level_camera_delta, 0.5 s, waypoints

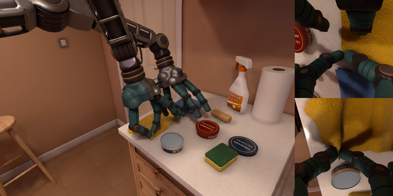R -14 415 552, 21 98 -2, 74 -15 66, 0, tips 0 -28 231, 37 124 232, 0 0 232, -37 124 232. L 134 417 682, 26 91 -31, -60 40 69, 0, tips 0 15 232, 37 -124 232, 0 -11 235, -37 -125 232. Camera 451, -4 43 90, 100 9 0

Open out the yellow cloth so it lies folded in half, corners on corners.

R497500496500500500536t500491501i500529483m500532503r500533480 L502503497499500500535t500521500i500469482m500479500r500466479
